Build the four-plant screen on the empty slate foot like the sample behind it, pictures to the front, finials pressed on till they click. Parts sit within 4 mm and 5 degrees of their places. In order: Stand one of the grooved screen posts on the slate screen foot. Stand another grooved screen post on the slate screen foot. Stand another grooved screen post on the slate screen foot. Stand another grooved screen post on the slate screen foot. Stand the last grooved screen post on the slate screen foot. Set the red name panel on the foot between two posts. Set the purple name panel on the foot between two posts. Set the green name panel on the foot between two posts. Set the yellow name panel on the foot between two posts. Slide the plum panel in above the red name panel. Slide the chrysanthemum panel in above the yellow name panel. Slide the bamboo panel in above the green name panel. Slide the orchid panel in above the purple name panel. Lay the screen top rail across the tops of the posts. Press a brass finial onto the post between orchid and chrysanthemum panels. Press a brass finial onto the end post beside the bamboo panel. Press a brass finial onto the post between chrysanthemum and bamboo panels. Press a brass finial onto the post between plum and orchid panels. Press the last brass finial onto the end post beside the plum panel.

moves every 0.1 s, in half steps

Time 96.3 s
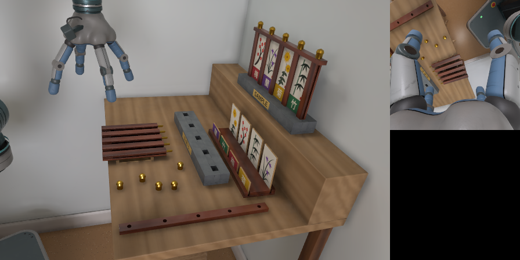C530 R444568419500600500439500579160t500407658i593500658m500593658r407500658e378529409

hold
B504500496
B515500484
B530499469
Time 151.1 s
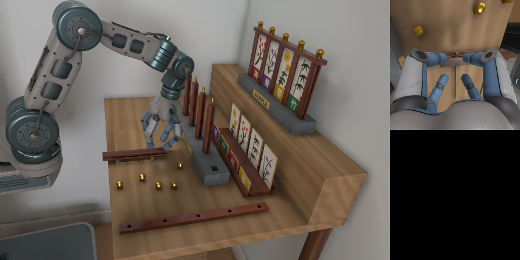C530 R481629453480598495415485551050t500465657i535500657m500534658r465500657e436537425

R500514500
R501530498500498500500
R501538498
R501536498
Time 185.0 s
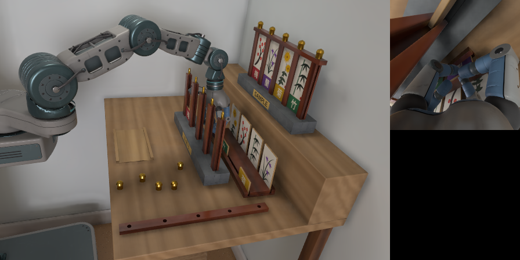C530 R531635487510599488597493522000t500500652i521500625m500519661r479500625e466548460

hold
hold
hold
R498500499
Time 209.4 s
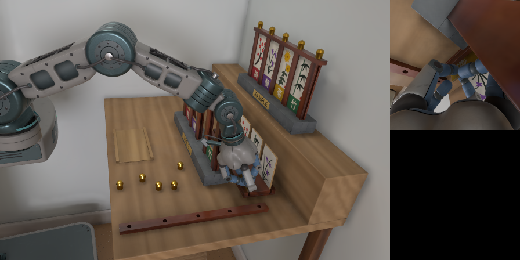C530 R547636416534594507592466521000t500499652i521500625m500518661r479500625e460543406

hold
hold
R500492500
R500480500
R500456500
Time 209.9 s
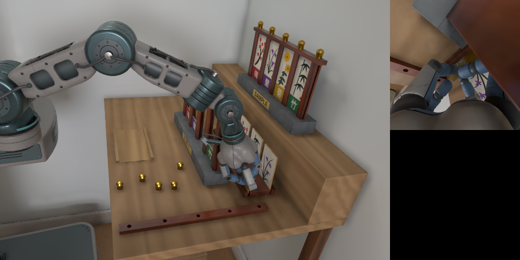C530 R547634416533594507592466521000t500499652i521500625m500517661r479500625e460543406

R500436500
R500418500
R498408504e478468499
R498400510e477468503
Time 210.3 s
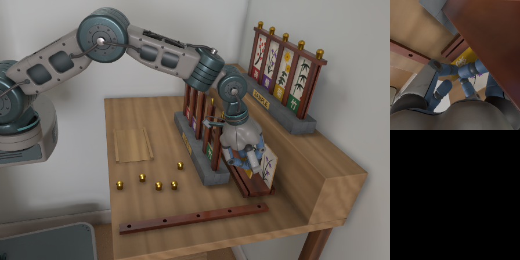C530 R547618416534594507591466521000t500499652i521500625m500517661r479500625e456536406

R494396519e479466508
R489396535500500500500
R480400546501500498500
R469408556
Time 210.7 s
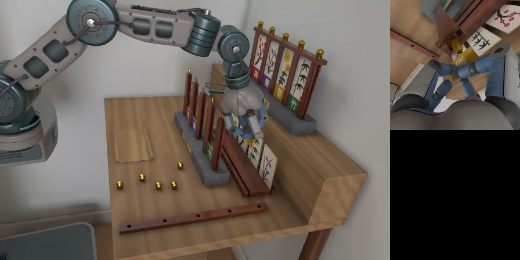C530 R544596422534594508591465521000t500499652i521500625m500517661r479500625e450527409

R458420567502498496500
R449436576502498496500
R440450581500498496500
R435462587500498496500
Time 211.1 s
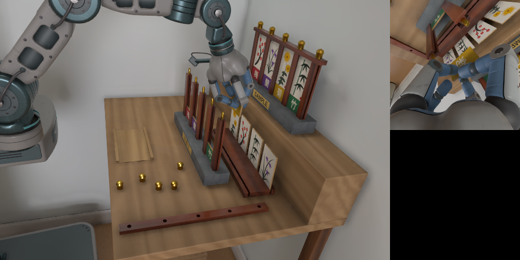C530 R534582437537592509590462522000t500499652i521500625m500517661r479500625e440519414

R433470588502498495500e443474521
R435478578502498495500e446484513
R440486561502498496500e456482511
R454496541501498498500e467484505
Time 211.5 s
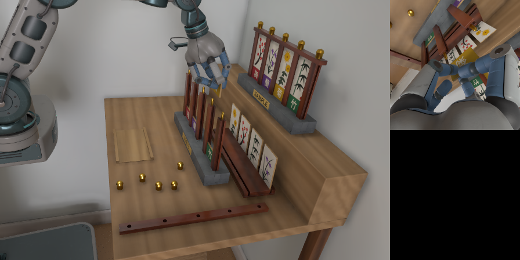C530 R521577454541591510588458523000t500499652i521500625m500517661r479500625e428514418

R471502522e477496498
R484502506e486500496
R494500499500500500500e495500498
Re498500499
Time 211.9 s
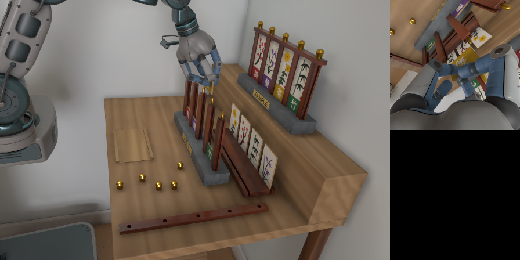C530 R516577456542590510587457523000t500499652i521500625m500517661r479500625e425513418

hold
R500500500
R502502501501498503500
R504506500504496506500
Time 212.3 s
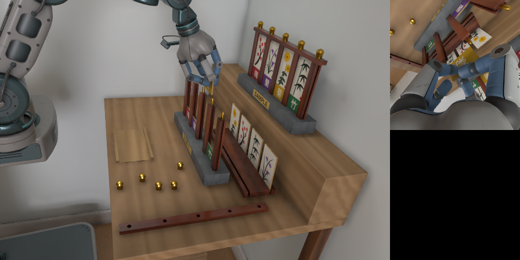C530 R517578457541591511588458523000t500499652i521500625m500517661r479500625e426513418

R506514496504498506500
R502524496
R500526500502500501500
R497524501
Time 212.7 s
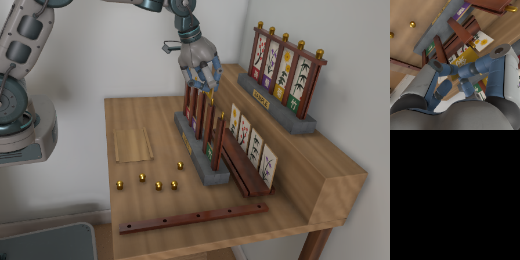C530 R517582456538591513588460523000t500499652i521500625m500517661r479500625e427514417

R501520498
R500516500
R500512500
R500512500
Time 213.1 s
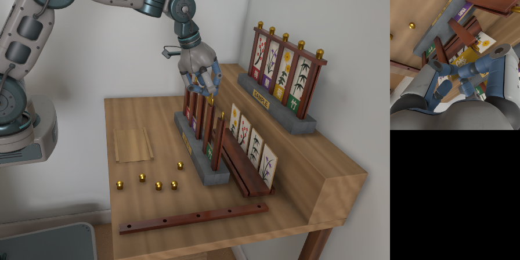C530 R517586456538591513588459523000t500499652i521500625m500517661r479500625e428515417

R500510500
R500506500
hold
hold
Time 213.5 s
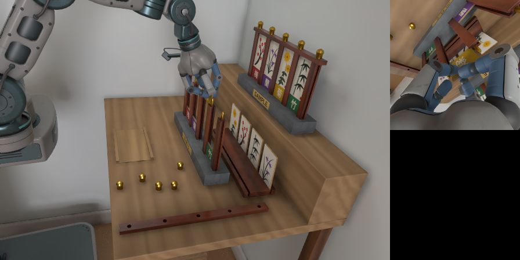C530 R517587456538591513588459523000t500499652i521500625m500517661r479500625e428515417

hold
R499512502499500497500
R497526501499500493500
R496546500499500487500
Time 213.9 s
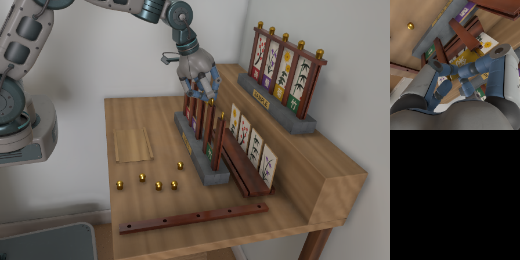C530 R517590456542590513587457523000t500499652i521500625m500517661r479500625e427515417

R497560497501500483500
R498580499501500487500
R500592500
R500600500
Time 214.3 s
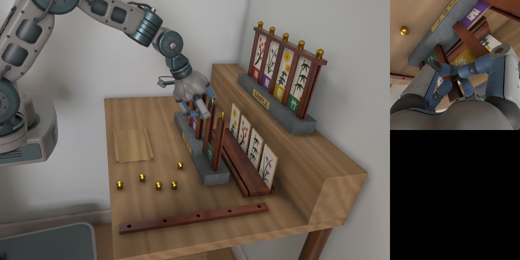C530 R517608456548587513584451523000t500499652i521500625m500517661r479500625e428517419

R499600497
R499590497
R498574499
R498550499
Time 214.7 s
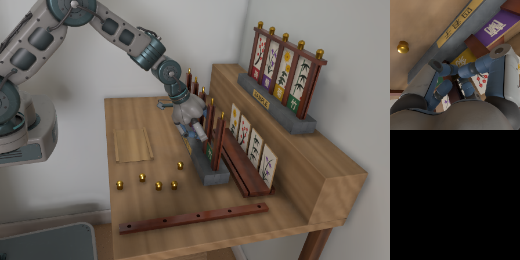C530 R517625456548587513584451523000t500499652i521500625m500517661r479500625e434524422

R500528500e505516502
R500512500
hold
hold
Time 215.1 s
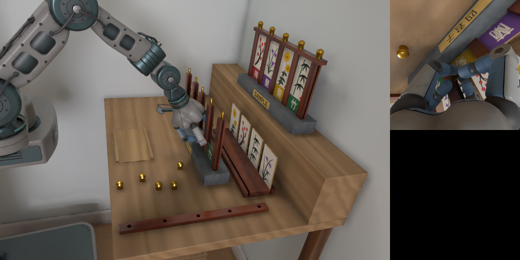C530 R517628456548587513584450523000t500499652i521500625m500517661r479500625e435526423

hold
Rt500491506m500506500
Rt500479510
Rt500477510
Rt500491504m500506500
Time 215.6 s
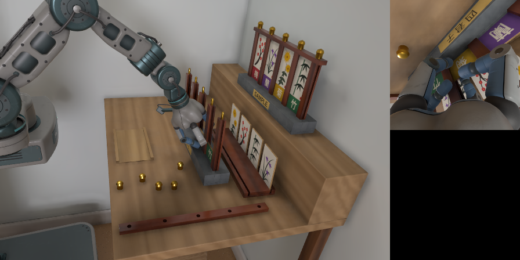C530 R517628456548587513584450523025t500478662i521500625m500523661r479500625e435526423

Rt500507498m500506500
Rt500513495m500506499
Rt500510496m500505499
Rm500502499
